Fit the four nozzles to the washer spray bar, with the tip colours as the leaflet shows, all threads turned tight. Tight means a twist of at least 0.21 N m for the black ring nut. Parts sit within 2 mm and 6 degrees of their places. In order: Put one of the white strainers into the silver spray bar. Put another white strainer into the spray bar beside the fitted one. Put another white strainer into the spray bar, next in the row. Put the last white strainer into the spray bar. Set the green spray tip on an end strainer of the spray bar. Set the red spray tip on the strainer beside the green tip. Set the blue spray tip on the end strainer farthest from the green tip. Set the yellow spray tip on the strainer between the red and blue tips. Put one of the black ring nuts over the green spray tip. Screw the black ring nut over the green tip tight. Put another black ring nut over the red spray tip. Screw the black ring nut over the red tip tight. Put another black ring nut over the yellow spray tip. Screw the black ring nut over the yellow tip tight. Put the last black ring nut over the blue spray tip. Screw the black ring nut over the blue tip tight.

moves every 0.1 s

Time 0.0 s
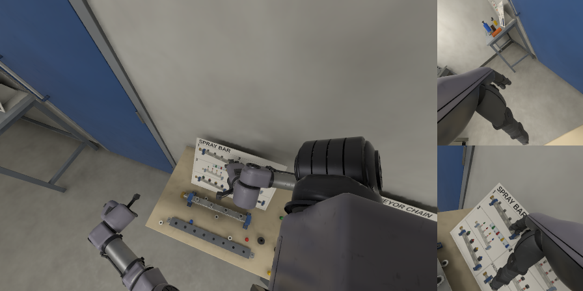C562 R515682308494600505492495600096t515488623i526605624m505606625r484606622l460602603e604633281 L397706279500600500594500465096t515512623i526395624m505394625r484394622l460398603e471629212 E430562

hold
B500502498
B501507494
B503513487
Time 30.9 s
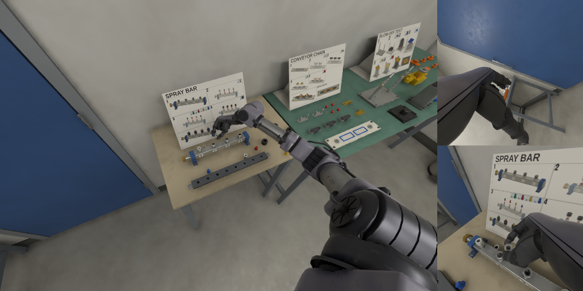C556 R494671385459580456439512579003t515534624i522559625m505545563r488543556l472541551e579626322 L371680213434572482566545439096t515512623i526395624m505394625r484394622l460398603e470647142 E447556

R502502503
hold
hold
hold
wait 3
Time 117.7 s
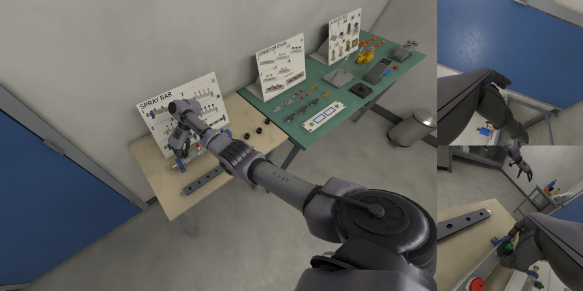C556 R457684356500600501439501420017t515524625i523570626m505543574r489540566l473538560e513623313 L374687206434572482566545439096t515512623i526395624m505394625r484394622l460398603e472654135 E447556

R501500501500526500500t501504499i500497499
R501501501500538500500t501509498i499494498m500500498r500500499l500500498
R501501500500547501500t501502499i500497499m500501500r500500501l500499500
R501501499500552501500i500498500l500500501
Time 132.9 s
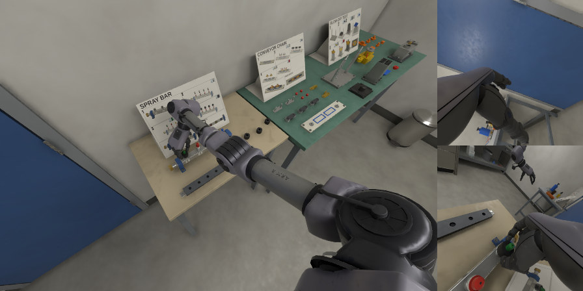C556 R457684356500600500446500416019t515523624i523570625m505544574r489540565l473538559e510618314 L374687206434572482566545439096t515512623i526395624m505394625r484394622l460398603e472654135 E447556

hold
hold
hold
R500500500500505500500t500502500i500499500
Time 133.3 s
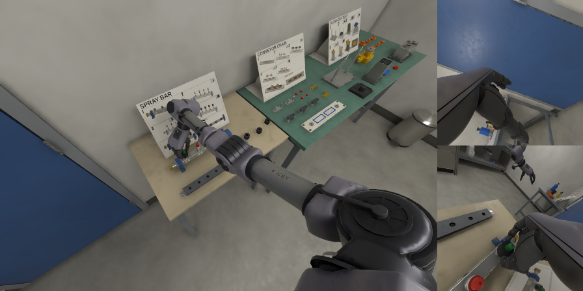C556 R458678357500600500446500416019t515523624i523570625m505544574r489540566l473538559e511612315 L375681206434572481566545439096t515512623i526395624m505394625r484394622l460398603e474648135 E447556

R500500500500511500500t500504500i499496500
R502501500500519500500
R501501500500526500500t501500500i500501500
R501501500500537500500t501507498i499494498m500500499r500500499l500500499
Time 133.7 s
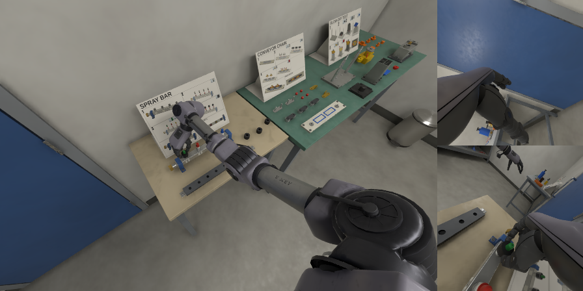C556 R458678357501600500426501433016t514525624i522567625m505544574r489540566l473538559e520624311 L375681206434573482566545439096t515512623i526395624m505394625r484394622l460398603e474648135 E447556

R501501501500547500500t502517496i499485495m500500497r500500497l500500497
R502501500500551501500t503526492i498476491
R501500500500554501500t504528491i498475490m500500497r500500497
R501500500500552501500t505527491i498474490m500500497r500500497l500500498
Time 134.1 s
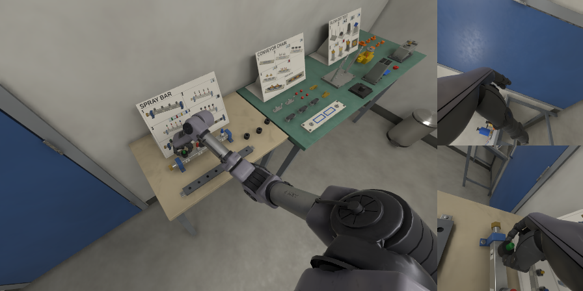C556 R459678357501600500401501490012t512527624i522566625m505544571r489540563l473538557e534640300 L375681206434573482566545439096t515512623i526395624m505394625r484394622l460398603e474648135 E447556

R500500500501552500500t507525492i498476491m500500497l500500498
R501500500501554500500t507522493i498479492m500500497r500500497l500500498
R501500500501554500500t507519495i499482494m500500497r500501497l500500498
R501501500501553499500t506516496i499485495m500500497l500501498
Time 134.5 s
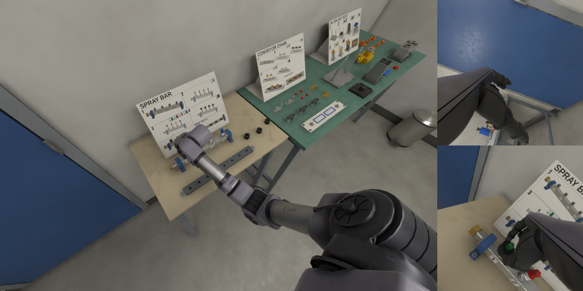C556 R459678357499600499428501570012t513528624i522566625m505544567r488541559l473538554e531647284 L375681206434572481566545439096t515512623i526395624m505394625r484394622l460398603e474648135 E447556

R500501499501553499500t505513497i499487496m500500497r500501497l500501498
R500500499501553499500t504512497i499489497m500500497r500501498l500501498
R500500498501552498500t504511497i499490497m500501498
R499501498501553498500t503510497m500501498r500501499l500501499
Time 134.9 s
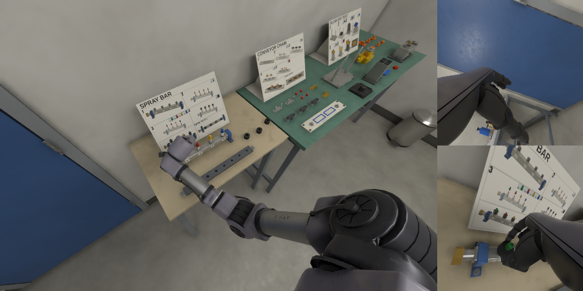C556 R459678357499600499498501600013t514527624i522566625m505544564r488542556l473539552e518643277 L375681206434572481566545439096t515512623i526395624m505394625r484394622l460398603e474648136 E447556

R499501499501552498500l500501499
R499500499500552499500t503513497i499487496
R499500499500551499500t504517496i499484495
R499500499500546499500t504520495i499482494
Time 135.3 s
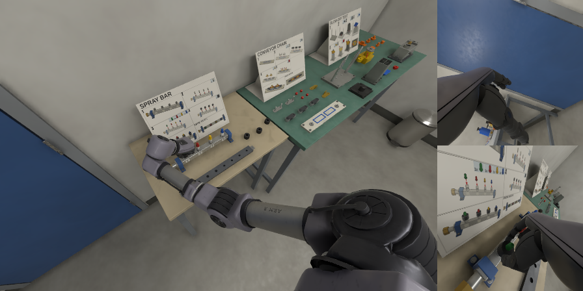C556 R459679357499600500561501579014t514526624i522566625m505545562r488543556l472540551e504631283 L375681206434572481566545439096t515512623i526395624m505394625r484394622l460398603e474648136 E447556

R499499499500536498500
R500499499499521499500
R500500500499508499500t505517495i499483494
Rt505516496i499484495
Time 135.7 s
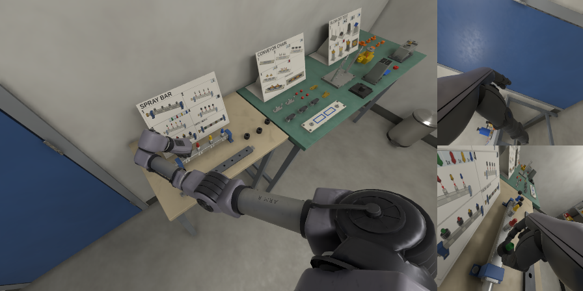C556 R459679356500600500589500546013t514527624i522566625m505545562r488543556l472540551e496620290 L375681206434572481566545439096t515512623i526395624m505394625r484394622l460398603e474648135 E447556

Rt504515496i499486495
R501500500500497500500t503511497i499489497
R501500500500487500500t501504499i500496499
R500500500500475500500t499500500i500501500
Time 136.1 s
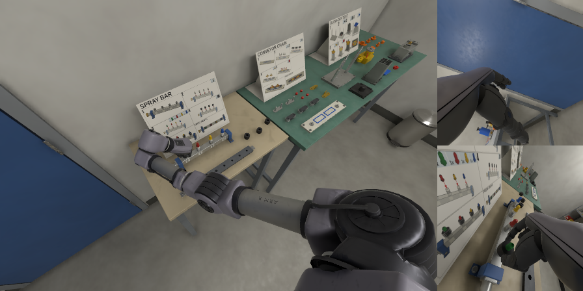C556 R459684355500600500587500548014t515527624i522566625m505545562r488543556l472540551e497629288 L373687206434572482566545439096t515512623i526395624m505394625r484394622l460398603e472654135 E447556

R500500501500461500500t499500500
R500500501500451500500t499500500i500501500
R501501501500448500500t500499500
R501501501500446500500
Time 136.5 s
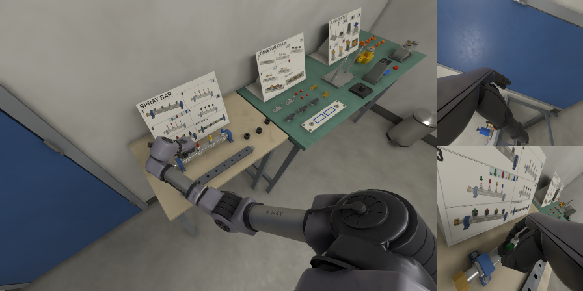C556 R459679357500600499535501594016t514525624i522568625m505545562r488543556l472540551e510638279 L375681206434573481566545439096t515512623i526395624m505394625r484394622l460398603e474648135 E447556

R501500501500446501500
R500500501500446501500
R499500501500446501500
R498500501500446501500
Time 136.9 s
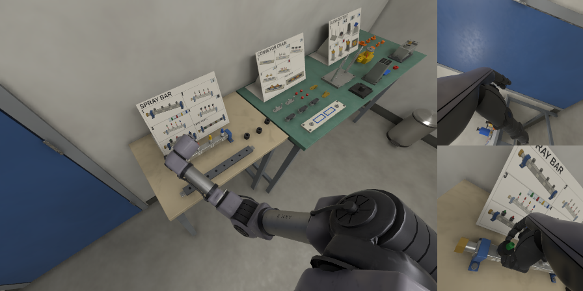C556 R459679357501600499466501594017t514525624i522569625m505545562r488543556l472540551e525646278 L375681206434573482566545439096t515512623i526395624m505394625r484394622l460398603e474648135 E447556

R498500501500447501500
R498500501499446501500
R498499501498445501500
R499499501498446501500
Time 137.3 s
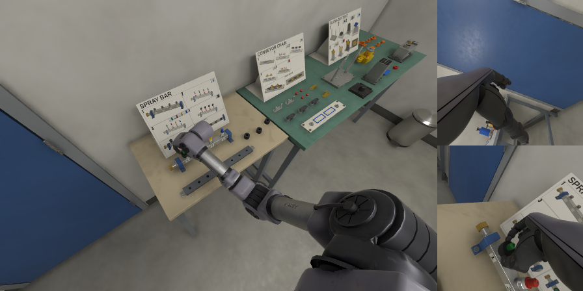C556 R459679357501600501406501533017t514524624i522568625m505545562r488543556l472540551e534644292 L375681206434573482566545439096t515512623i526395624m505394625r484394622l460398603e474648135 E447556

R499499500498447501500
R498499500498446501500
R498499500499448501500
R498499500499448500500m500500501
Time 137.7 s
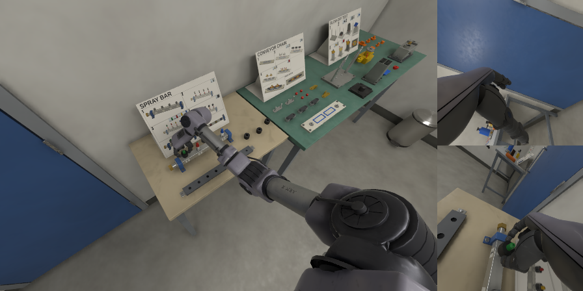C556 R458679357501600501406501465017t514524624i522568625m505545562r488543556l472540551e527632307 L375681206434572481566545439096t515512623i526395624m505394625r484394622l460398603e474648135 E447556

R499499499498457500500
R499498499498465500500
R500498498499477499500t500499500m500499501r500499502l500499501
R500498498500489499500
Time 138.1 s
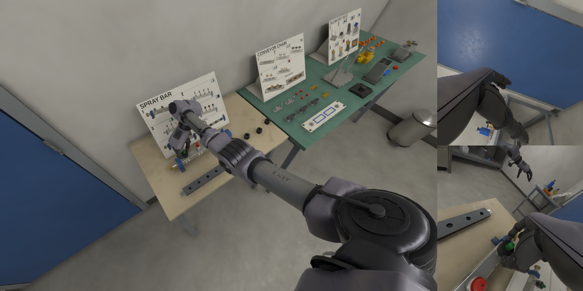C556 R457684356500600500444500417017t514524624i522568625m505545563r488543556l472540551e511619314 L373686206433572482565545439096t515512623i526395624m505394625r484394622l460398603e472654135 E447556

Rm500500501
hold
hold
R499500500500505500500t501504500i500498500m500499510r500498508l500499508
